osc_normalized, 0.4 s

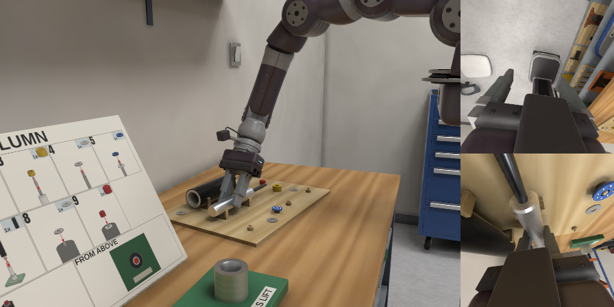R 82 -644 38, 56 -8 -82, 16 99 2, 27. L 381 156 232, 0 0 -100, 0 -100 0, 94. Base. Camera 879 -250 356, -88 -43 -22, -44 90 -2

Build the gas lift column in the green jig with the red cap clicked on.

[0.035, 0.034, 0.327, -0.027, 0.089, 0.100, 0.63, 0.000, 0.000, 0.000, 0.000, 0.000, 0.000, -1.00, 0.000, 0.000, 0.000]
